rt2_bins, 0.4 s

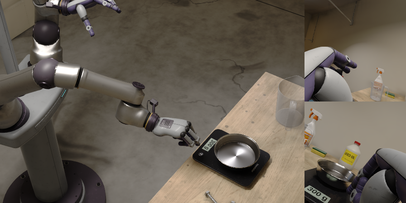R 800 -183 72, 63 8 -77, 78 -15 61, 0, tips 24 49 88, 22 52 137, 5 36 99, -11 31 89. L 358 101 283, 84 -36 -41, -54 -66 -53, 106, tips 17 12 136, 28 -115 137, 6 -116 138, -18 -116 134. Camera 1087 -1272 1342, -27 67 -69, 94 35 -3

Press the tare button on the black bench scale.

0 72 126 170 128 128 128 255 128 128 128 128 128 128 128 128 128 128 128 128 128 128 128 128 128 128 0 128 128 128 128 128 128 128 128 128 128 128 128
